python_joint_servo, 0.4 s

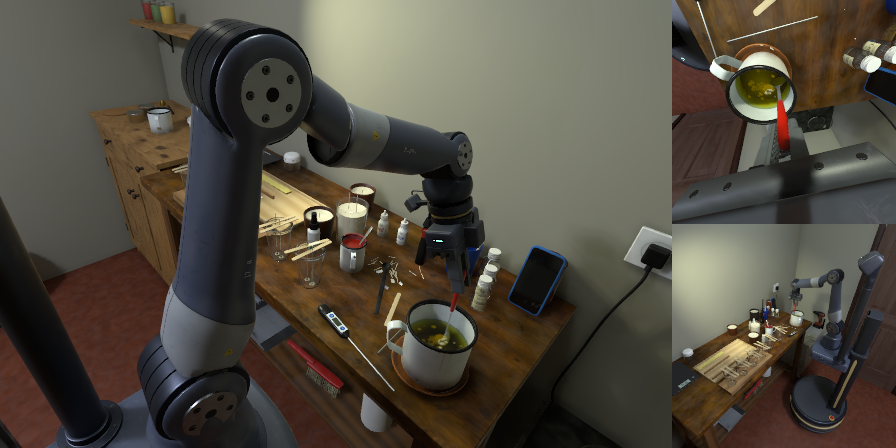R joints 9 21 87 -21 67 -99, 478 -143 192, 4 -34 -94, 99 13 -1, 15. Torso joints 532. Base. Camera -37 -328 618, 61 58 -54, 71 -71 4
arm.servo_j([0.161, 0.371, 1.524, -0.369, 1.172, -1.728])
arm.gripper.move(0.015)
torso.move(0.532)
base.move(0.000, 0.000, 0.000)

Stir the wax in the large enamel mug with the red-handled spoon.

arm.servo_j([0.154, 0.226, 1.705, -0.372, 1.136, -1.708])
arm.gripper.move(0.008)
